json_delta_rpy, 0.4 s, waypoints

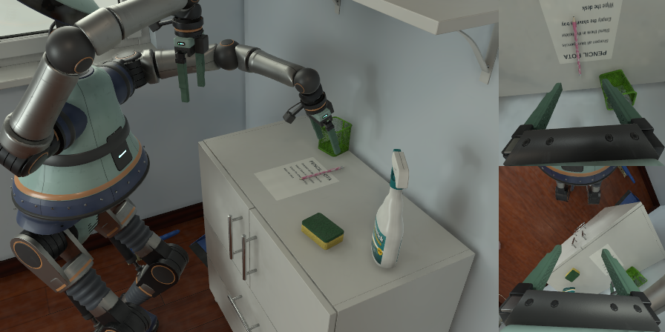R 344 50 342, 0 0 -100, 0 100 0, 80. L 641 298 106, 26 27 -93, -70 71 1, 80. Camera 834 -921 846, -28 78 -56, 94 33 -1

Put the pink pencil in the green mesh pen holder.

{"right": {"position": {"x": -0.1, "y": -0.3, "z": 0.1}}, "left": {"position": {"x": 5.9, "y": 4.7, "z": -10.4}, "rotation": {"roll": 0.1, "pitch": -0.2, "yaw": 0.0}}}
